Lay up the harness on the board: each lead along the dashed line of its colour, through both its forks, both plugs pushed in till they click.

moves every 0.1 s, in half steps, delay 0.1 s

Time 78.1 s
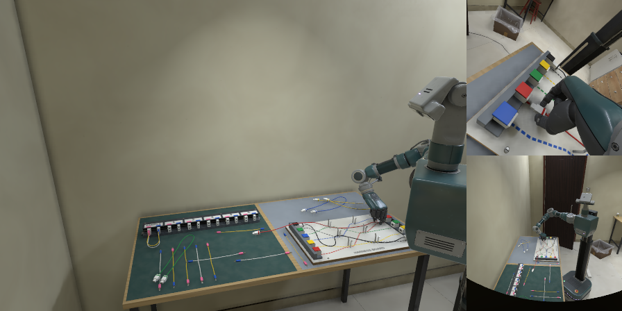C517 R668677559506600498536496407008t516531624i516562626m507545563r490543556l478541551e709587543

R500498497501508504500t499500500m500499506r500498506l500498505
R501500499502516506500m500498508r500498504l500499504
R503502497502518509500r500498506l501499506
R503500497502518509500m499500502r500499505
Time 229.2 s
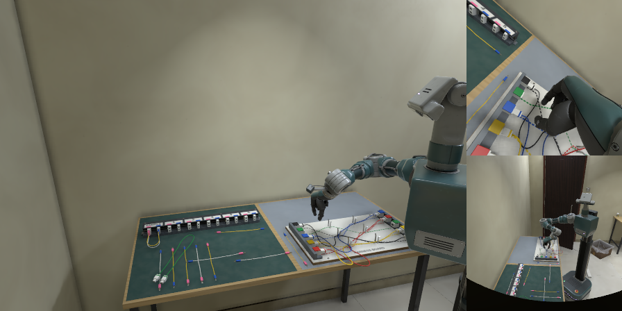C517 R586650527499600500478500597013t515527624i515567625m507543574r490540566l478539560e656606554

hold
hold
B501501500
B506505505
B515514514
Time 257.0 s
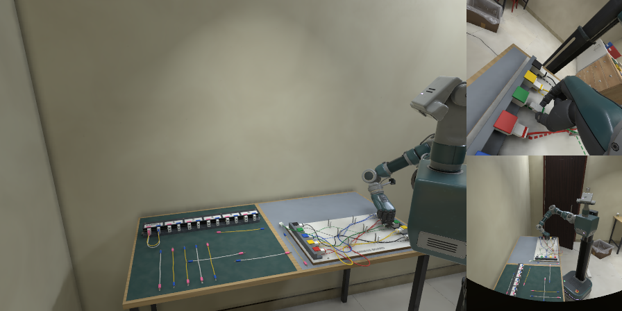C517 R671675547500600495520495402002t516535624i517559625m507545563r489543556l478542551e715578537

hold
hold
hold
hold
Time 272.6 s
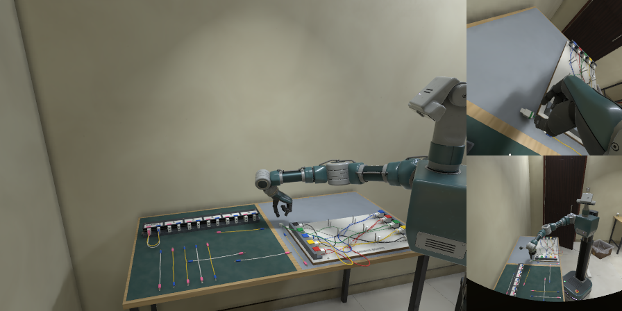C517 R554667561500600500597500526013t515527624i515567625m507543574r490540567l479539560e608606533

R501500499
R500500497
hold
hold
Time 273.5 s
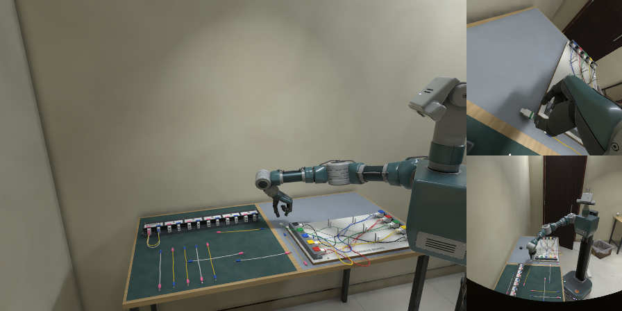C517 R554667561499600500596501526013t515527624i515567625m507543574r490540567l479539560e609606533

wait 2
R504498499 B501501500
R509498498 B502502500
R513498499 B504504500
R516500500e513492512 B505506500
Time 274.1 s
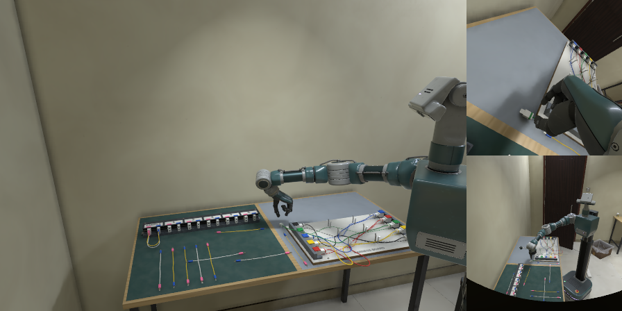C517 R555667561499600500596501526013t515527624i515567625m507543574r490540567l479539560e609606533

R521498503 B507508500
R524498503 B508509500
R527498503 B509510500
R530500503e526496520 B510511500
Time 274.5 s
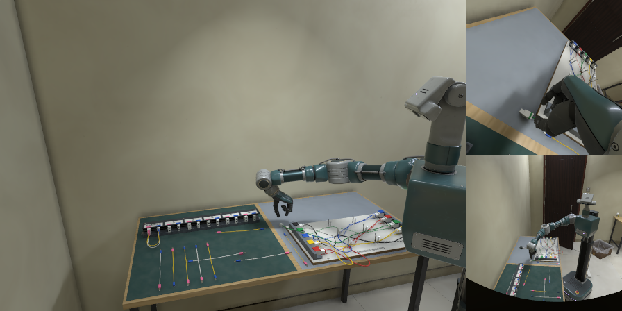C517 R555667561499600500596501527013t515527624i515567625m507543574r490540567l479539560e610605536

R532498506e527492521 B510512500
R534498505e530492522 B511512500
R534498505 B511512500
R534498505 B512512500
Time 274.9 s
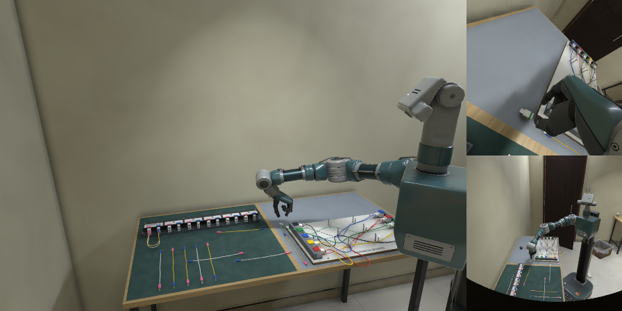C517 R555667561499600500596501526013t515527624i515567625m507543574r490540567l479539560e610604539

R535500506 B511513501
R534498505 B511513501
R532498503 B510512500
R530498503 B510511500
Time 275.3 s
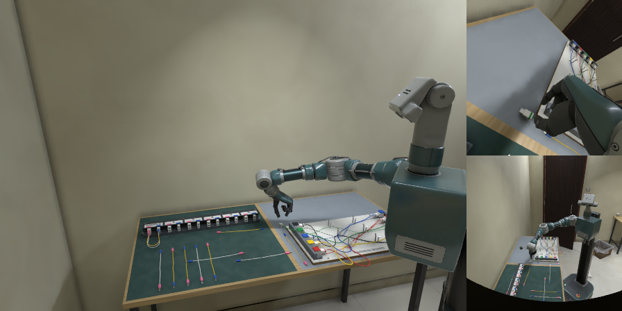C517 R555667560499600500596501527013t515527624i515567625m507543574r490540567l479539560e610604541

R528498505 B509510500
R524498503 B508509500
R520498501 B507507500
R517500501501500499500 B506506500
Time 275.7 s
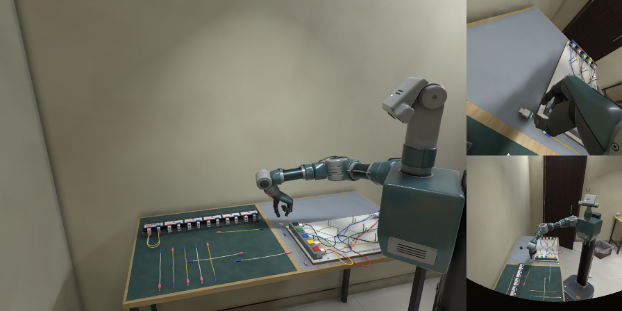C517 R555667560499600500596501527013t515527624i515567625m507543574r490540567l479539560e610604542

R511498501 B504504500
R507500499 B502503500
hold
R503498497
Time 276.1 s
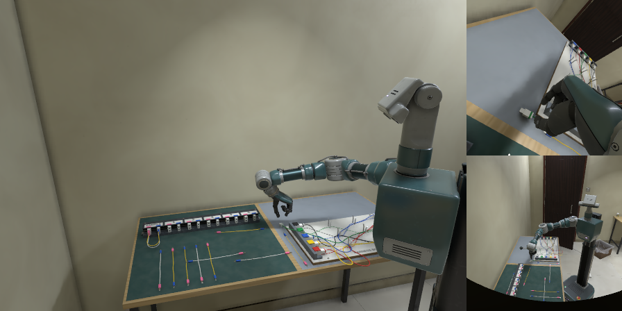C517 R554667560500600500596500527013t515527624i515567625m507543574r490540567l479539560e610604542

hold
hold
hold
R500500500496500498500
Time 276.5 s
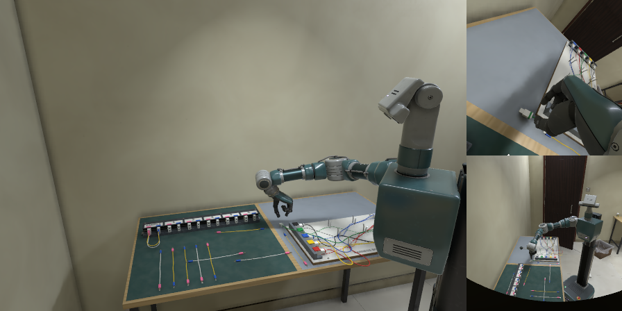C517 R555667560500600500596500527013t515527624i515567625m507543574r490540567l479539560e610604542

R498504504489502496500
R495510512479504494500e469494490
R492518515472506493500e457496482
R494530511473506494500e455504479
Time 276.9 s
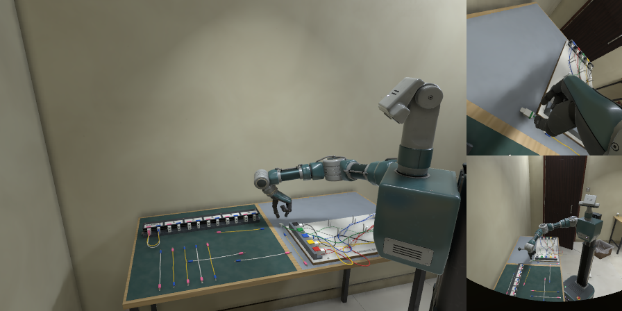C517 R554669562503599490597500525013t515527624i515567625m507543574r490540567l479539560e607604541

R499540501480504496500e466510480
R503542495e477512486
R503536492497500500500
R502526490
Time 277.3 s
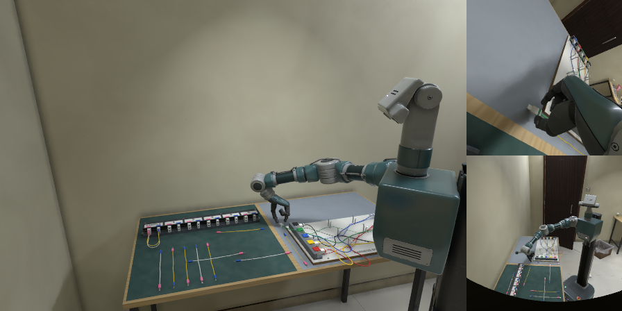C517 R554676562505597478597500523013t515527624i515567625m507543574r490540567l479539560e600605538

R502516493
R500506494
hold
hold
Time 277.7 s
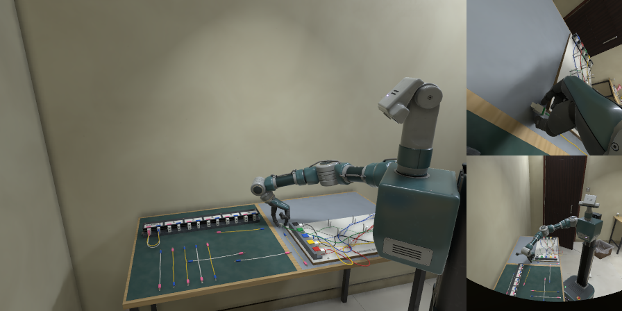C517 R554680561505597478597500523013t515527624i515567625m507543574r490540567l479539560e600607537

Rt500504500i500495500
R503500497
Rt500504500i500495500
Rt500503500i501494500
Rt500503500i501494500
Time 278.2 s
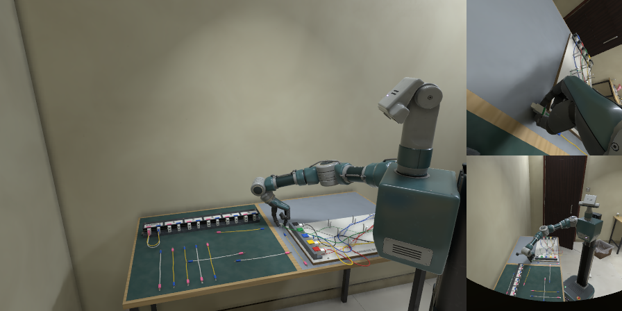C517 R554680561505597478597500523006t515531624i515561626m507543574r490540567l479539560e600607537

Rt500504500i501494500
Rt500504499i500495498r500500499
R500498497t501511496i502489495m500500498r500500497l500501498
Rt502518494i503483493m500500497l501500497
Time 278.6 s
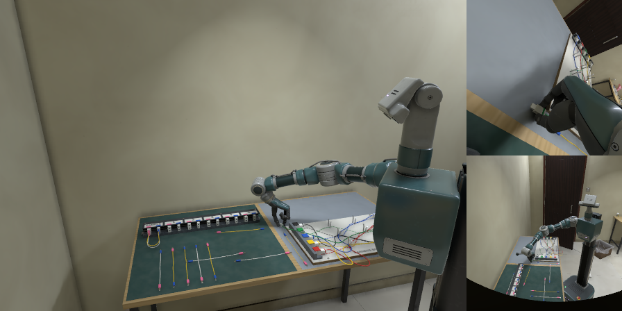C517 R554680561505597478597500523004t515532625i516558626m507543574r490540566l479539560e600607537

Rt502518494i503483493m500500497r500500497l501500497
Rm500500497r500500497l501500497
Ri503483493m500500497r500500497
Rm500500497r500500497l500500498
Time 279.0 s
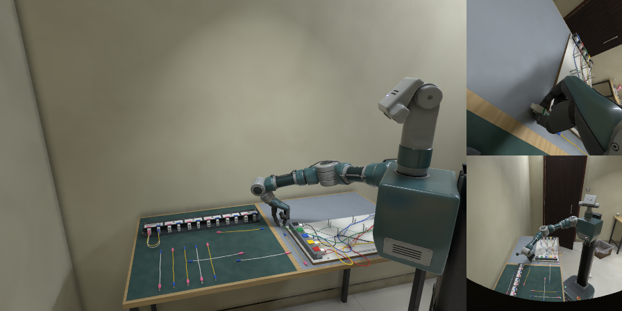C517 R554680561505597478597500523003t516533624i516557625m507544570r490540562l479539556e600607537

Rm500500497r500500497l500500498
hold
Rm500500497r500501497l500501498
hold
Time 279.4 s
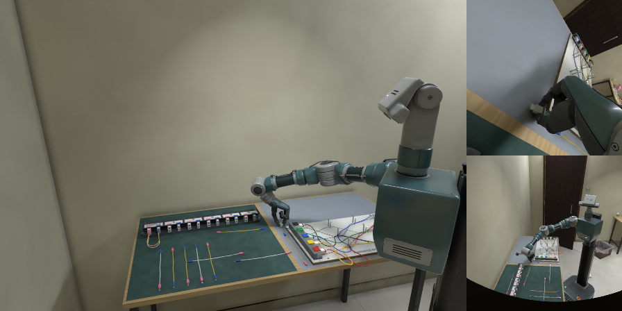C517 R554680561505597478597500523002t515533624i518557625m507544566r490540559l479539553e600607537

hold
R502488496501498504500t503517494m500501498r499501499l500501499
R502472496502496509500
R503448492506490516500
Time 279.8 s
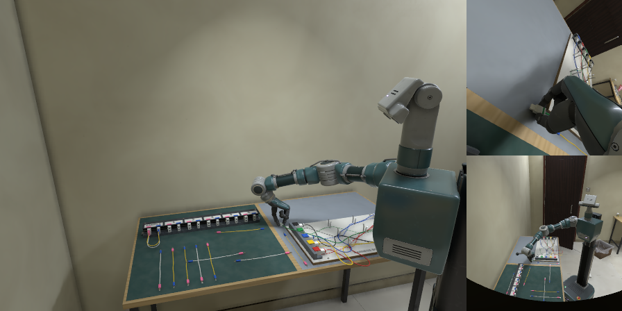C517 R554679561504597478597501523002t515533624i518557625m507544564r490541557l479540552e600607538

R501432483509486522500r500502499l500501499
R498426464508478527500
R490428447507472532500
R487434434505468533500e560466522
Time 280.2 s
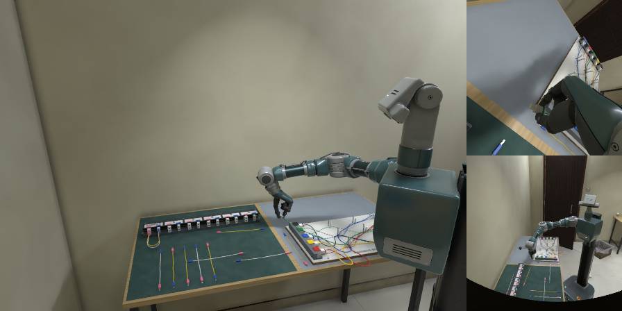C517 R553666557490598483592515535003t515533624i518557625m507545563r490543556l478542551e613601544

R486436427502466533500t504517494
R488438423500464530500
R488440420500462527500
R488442417501458523500
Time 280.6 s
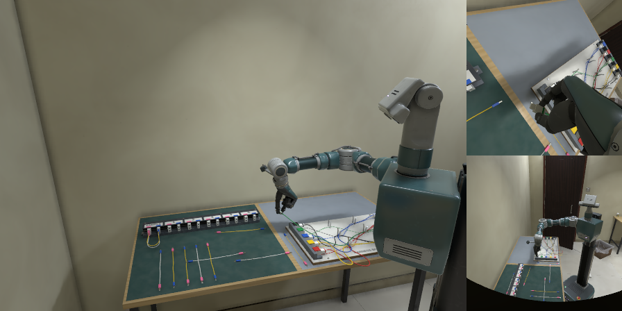C517 R549653543473594481576533556003t516533624i518557625m507545563r490543556l478542550e624595548

R492442413500454518500
R494444409501452513500
R496444408502452511500
R494446406502452511500
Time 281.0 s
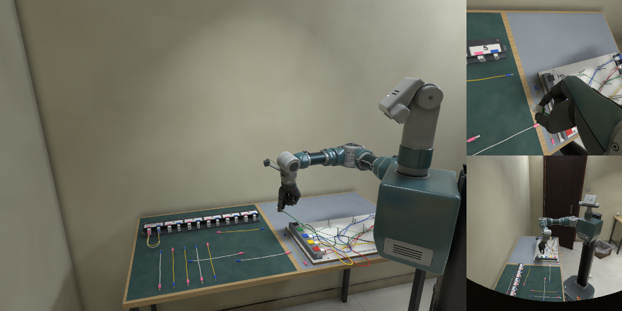C517 R547641525469591473550540577003t516533624i518557625m507545563r490543556l478542550e626592548

R494446406499452511500e486480499
R494448409498454510500e479476497
R494450417498458510500
R497462436499466508500
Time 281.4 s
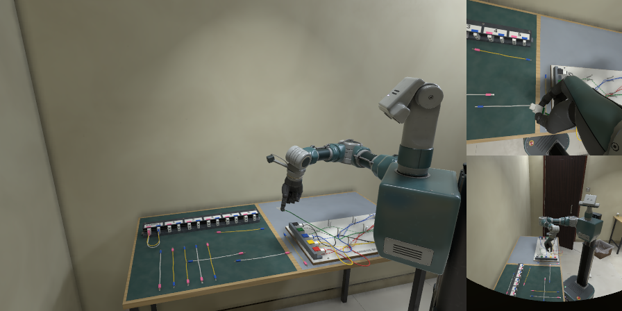C517 R546631507472589464519542589003t516533624i518557625m507545563r490543556l478542550e623588548

R497474457498478507500
R499488477497488503500t504517494
R499496490
hold
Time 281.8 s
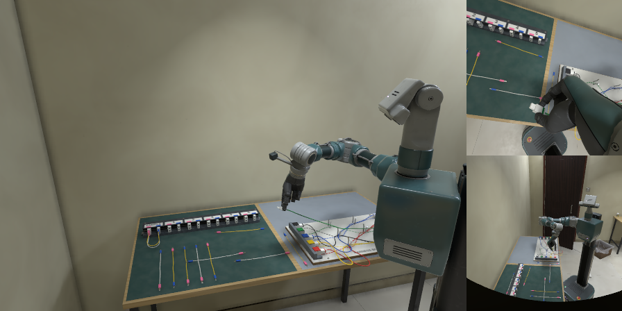C517 R546626499474588459505544590003t517533624i518557625m507545563r490543556l478542550e620586547

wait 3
R500500497
hold
hold
R501494510504498502500
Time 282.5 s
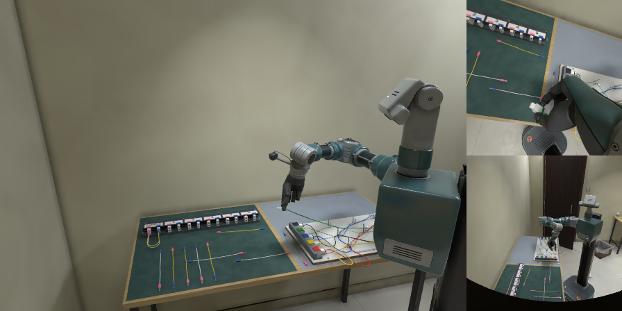C517 R546626499475587459505544590003t518533624i518557625m507545563r490543556l478542550e620586547

R501484528508496503500
R504470558512492505500
R504462582518490508500
R504458601522490510500
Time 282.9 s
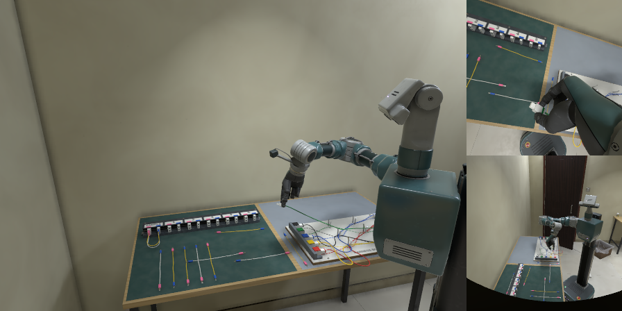C517 R546624505474589462501540592003t518533624i518557625m507545563r490543556l478542550e624585548

R504462606523494511500e570488507
R499472610522504513500e562492504
R496486613520514514500e555498502
R497496615518520511500
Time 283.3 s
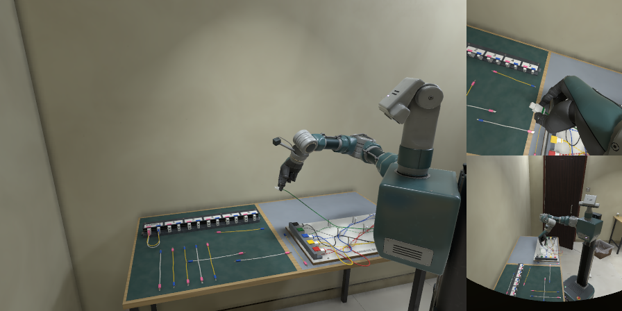C517 R546616528469592475495525597003t518533624i518557625m507545563r490543556l478542550e636582549

R503498615516524509500
R509498615514526506500
R516498614512528505500
R523498613510528502500
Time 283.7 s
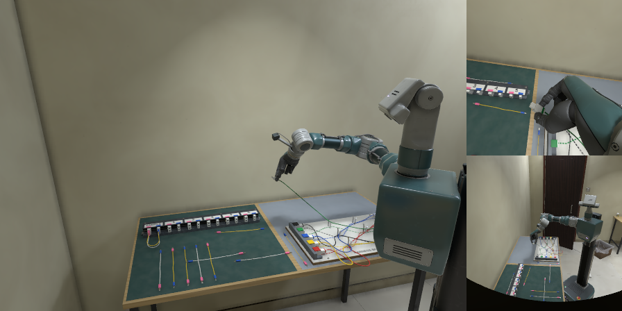C517 R546616552460591490509515599003t518533624i518557625m507545563r490543556l478542550e643584549

R527500609509528498500e514496498
R522510601506524495500
R510522587505522493500
R484552557503516492500
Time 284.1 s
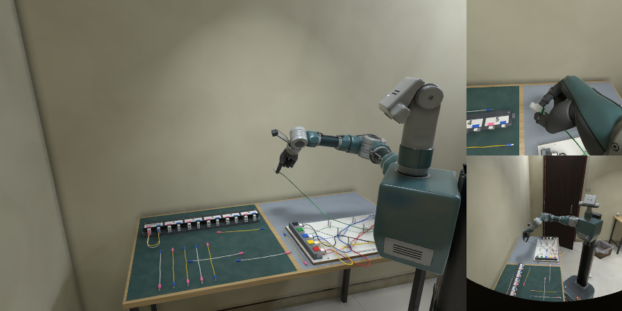C517 R551616573460592501526510596003t518533624i518557625m507545563r490543556l478542550e646583549

R458578532502510490500
R441594509501506489500
R439596501501504489500
R445590492501502489500e425528491
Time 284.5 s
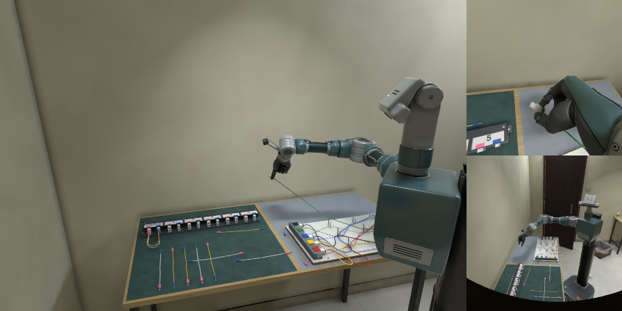C517 R547628585466594506535507593003t518533624i518557625m507545563r490543556l478542550e635588549

R453584486498498489500e431524489
R460576482498498489500
R464574481496496490500
R471566483496496490500
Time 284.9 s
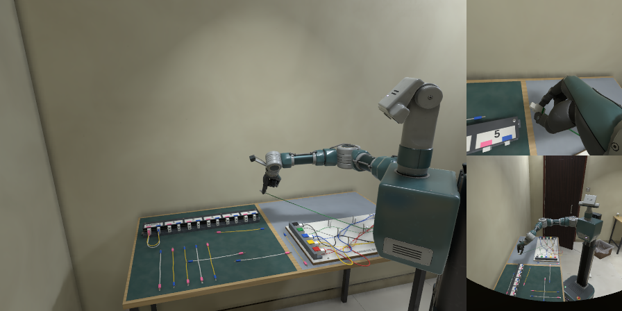C517 R535648583476597504536505593003t518533624i518557625m507545563r490543556l478542550e621593547

R480558483498496491500
R487554485498496494500
R491552487
R498538489500498497500
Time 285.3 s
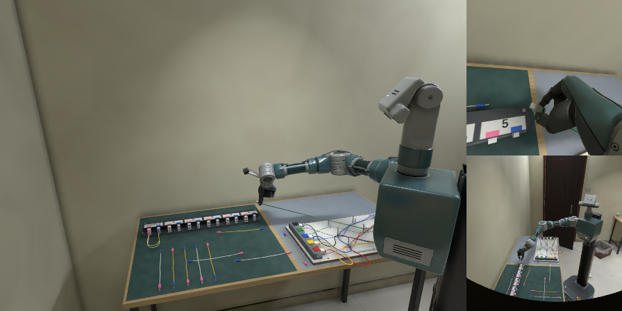C517 R531662580482598501534505594003t517533624i518557625m507545563r490543556l478542550e614599545

R502520485501498499500e496504498
R505506488
hold
hold
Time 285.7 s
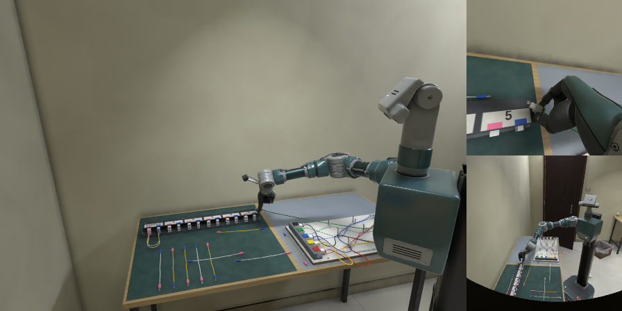C517 R531667578483598501533505594003t518533624i518557625m507545563r490543556l478542550e613601544

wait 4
R501496499
hold
hold
hold
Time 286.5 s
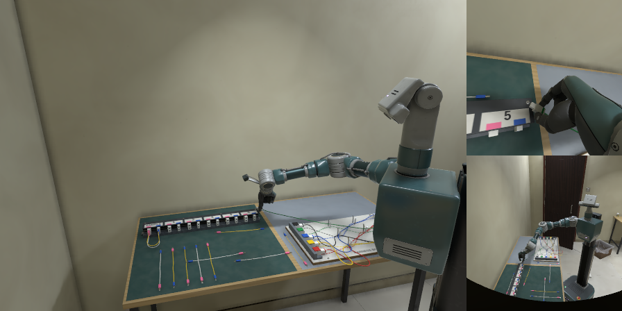C517 R531667579483598501533505594003t518533624i518557625m507545563r490543556l478542550e613601544

R509486492501496504500
R522472486502492511500
R544448480504486523500
R561430473505484530500
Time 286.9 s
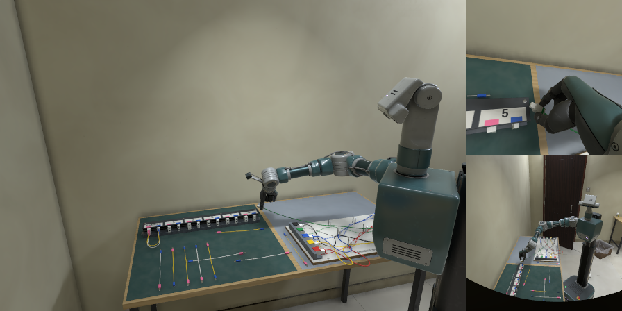C517 R532665577479598501530505595003t518533624i518557625m507545563r490543556l478542550e617600546

R576420468503484537500
R579420462499486538500
R579426457494486535500
R577428448490482531500
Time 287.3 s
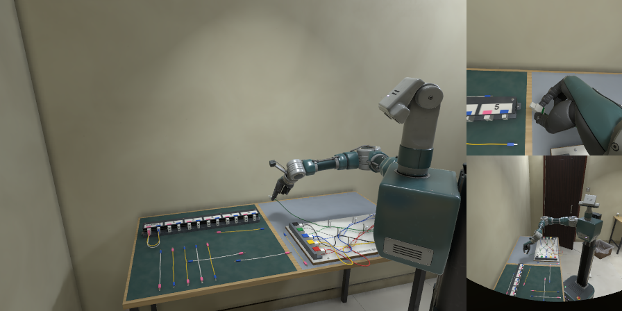C517 R547648571454589500517509598003t518533624i518557625m507545563r490543556l478542550e645595548

R576434441486478523500
R575438436482474519500
R573444435479468513500
R573452432478462506500
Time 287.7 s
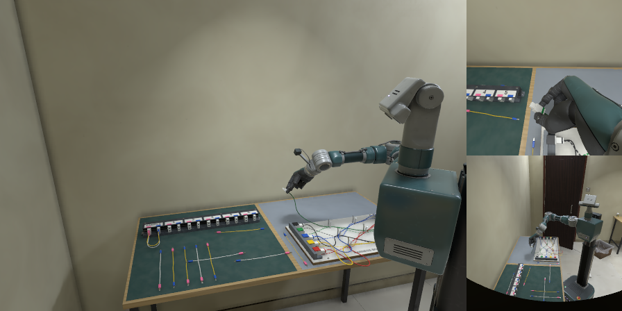C517 R562634558442580483499520598003t518533624i518557625m507545563r490543556l478542550e671589542

R574462429477458499500
R573474425478456490500
R567494425483460483500e552492465
R560514423490464477500
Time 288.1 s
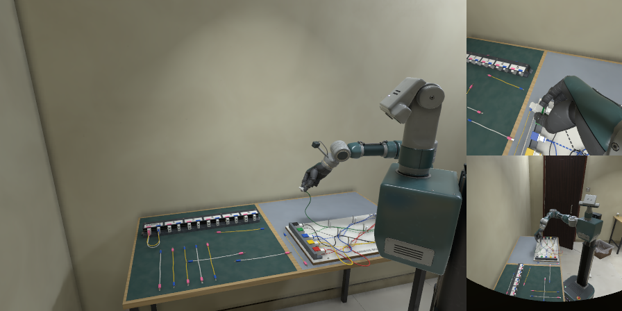C517 R578628543452577457474534590003t518533624i518557625m507545563r490543556l478542550e689583532

R551538422496472469500
R546558425502478463500
R531576438508486461500
R515586457512490460500
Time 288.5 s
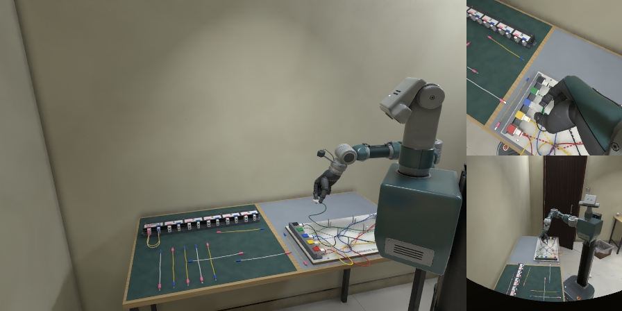C517 R588635530474583450466541585003t518533624i518557625m507545563r490543556l478542550e692583529

R501590489519498464500
R491588516527502470500
R486578539537508481500
R483568550546508489500
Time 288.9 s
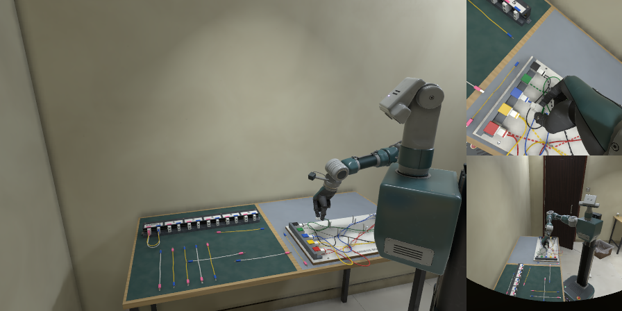C517 R589655528499593463475536590003t518533624i518557625m507545563r490543556l478542550e679587538

R482562546554506498500
R481558533555504502500e442536519
R483552517544502504500
R487544509528502505500
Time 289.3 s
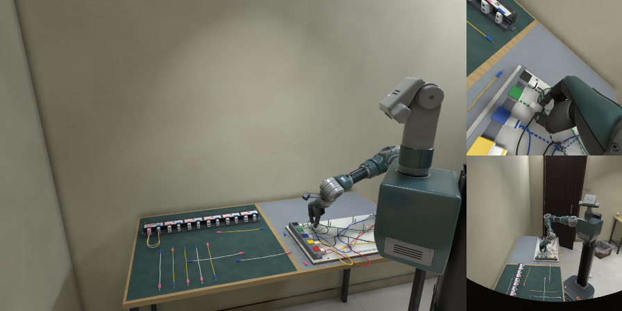C517 R586668538500600496480503598003t518533624i518557625m507545563r490543556l478542550e667595543

R494534502514500501500
R497520500506500500500
R499508499
hold
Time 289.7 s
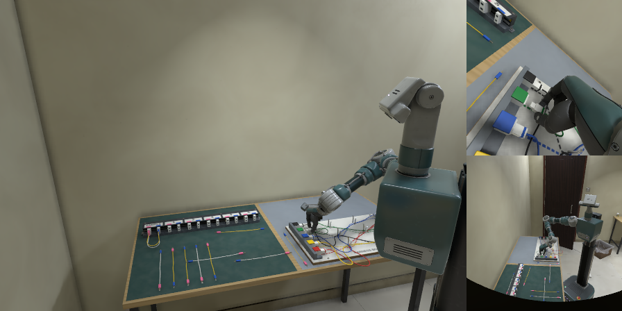C517 R584674539499600505480495598003t518533624i518557625m507545563r490543556l478542550e661599545

hold
R496500498497494500500
R490502501494488502500
R490502501496488501500
R492500497
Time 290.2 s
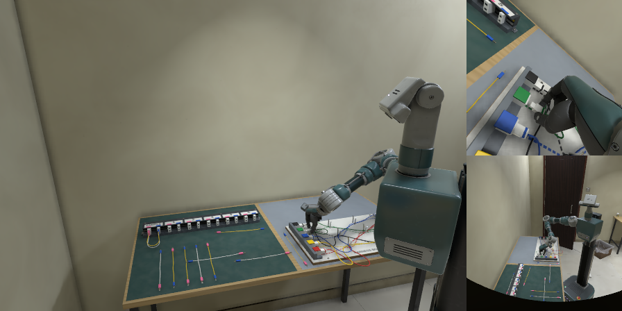C517 R583674539498600503476496597003t519533624i518557625m507545563r490543556l478542550e662599544

R490498495
R489498494
R490498495500504500500
R490498495500508500500
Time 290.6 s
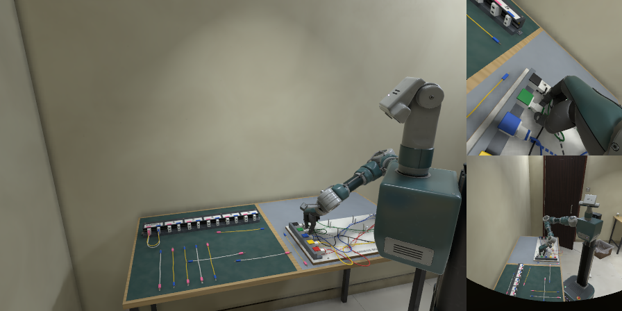C517 R581675539498600502474497596003t519533624i518557625m507545563r490543556l478542550e661599545

R492498497501508501500
R493498495501506501500
R496498496
hold
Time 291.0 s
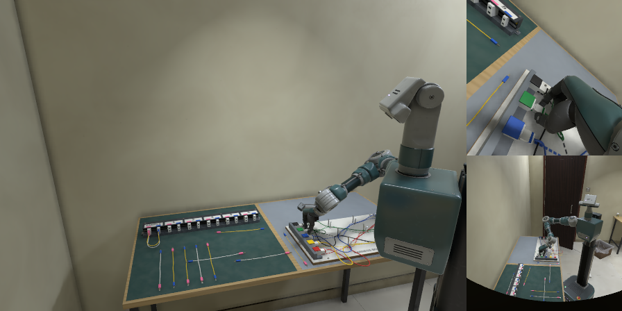C517 R580675539498600503478497597003t518533624i518557625m507545563r490543556l478542550e659600545

hold
hold
hold
hold
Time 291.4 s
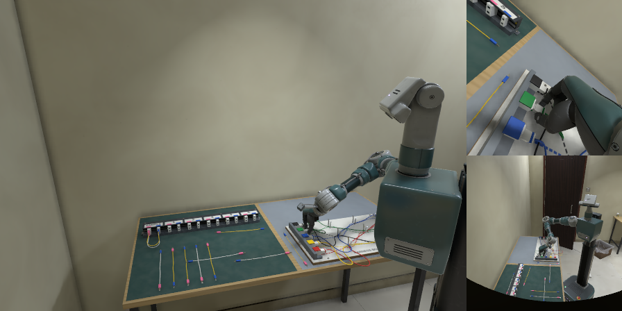C517 R580675539498600503479497598003t517533624i518557625m507545563r490543556l478542550e658601545

R497498497499500501500
hold
Rt503518494i501482493
R496498496500500500500t504526489i503475488
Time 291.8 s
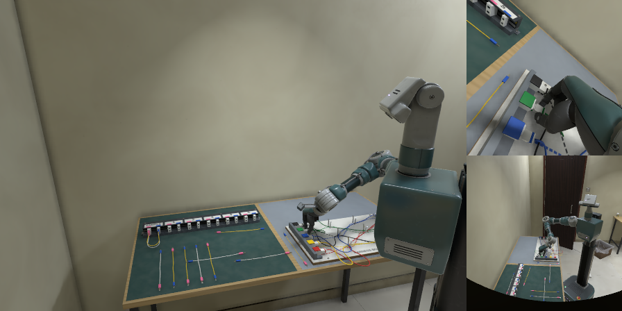C517 R580675539498600502479497598003t517533624i518557625m507545563r490543556l478542550e658601545

R493498495500500497500t504527489
R493498498i505474488
R493498498
R493498495
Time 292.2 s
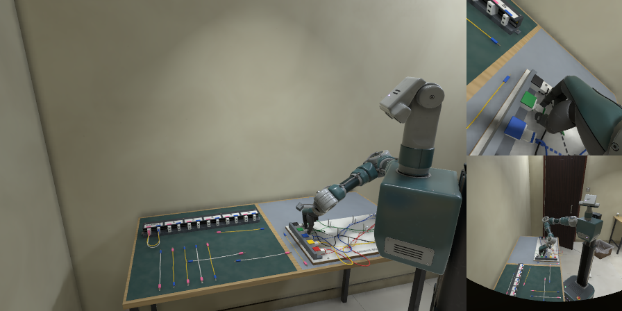C517 R580675539500600502479498598002t516534624i516557625m507545563r490543556l478542550e657601545

R493498495t505525490i505476490
R497498497t502511496i502489496
R504498499t500499500i500500499
R508500501500498500500t500499500i500501500
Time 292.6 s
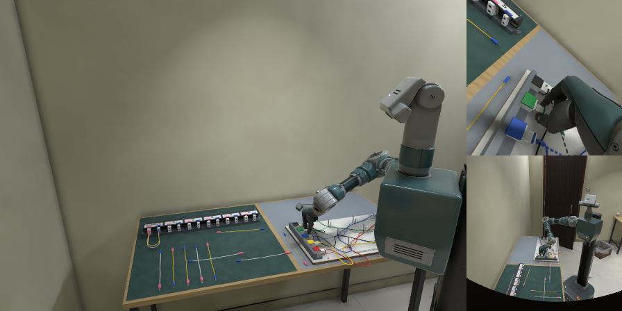C517 R579675539500600502479498598003t516534624i516558626m507545563r490543556l478542550e657601545

R511500501t500498500i500501500
R518500500497498500500i500501500
R527500500497498500500t500499500
R524500500
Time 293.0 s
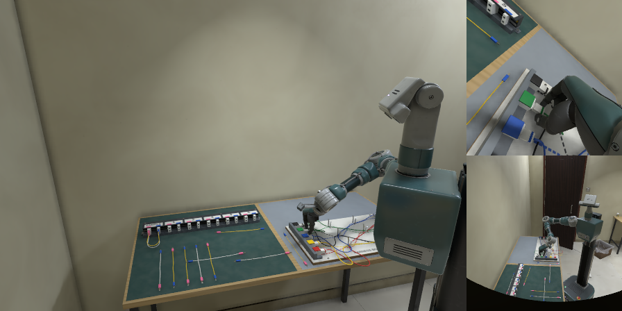C517 R580675539500600502478498598006t516531624i516560626m507545563r490543556l478542550e659600545

Ri500502500m500500501r500499501l500500501
R503498497t500501500m500500504r500498503l500498503
R500498497t499500500i500499500m499499510r500497509l501497507
Rt499504500i500495500m499499510r500498509l501498508
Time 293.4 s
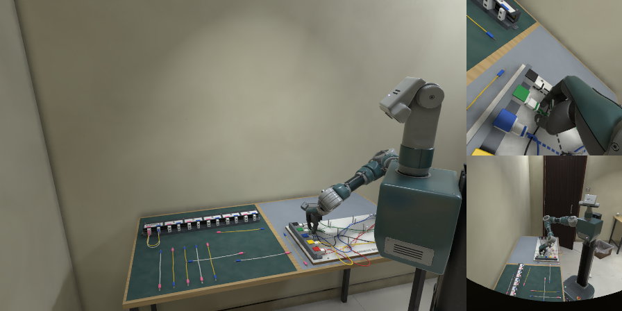C517 R584675539500600501477499597007t516530624i516561625m507544564r490542557l478541552e663599544

hold
Rt500504500i501494500
Rt500504500i501495500
Ri501494500
